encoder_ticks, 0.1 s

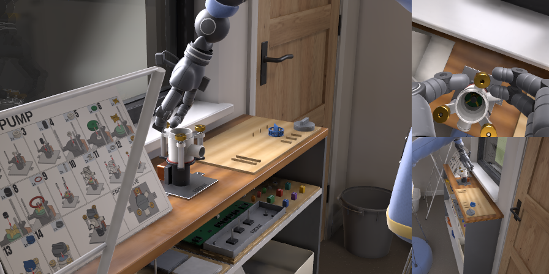R joints 123 6 -108 112 -61 -1 -92, 687 211 1000, 39 19 -90, 35 -94 -5, 32, tips 0 -28 158, 15 27 160, -15 26 160. Torso joints 579. Camera -175 1274 1427, 54 -78 -32, -82 -57 0
3442,2112,823,3325,1357,2038,1002,32,0,-28,158,15,27,160,-15,26,160,579

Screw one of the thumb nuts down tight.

3442,2113,823,3325,1358,2038,1001,30,0,-25,158,15,25,159,-15,24,160,579
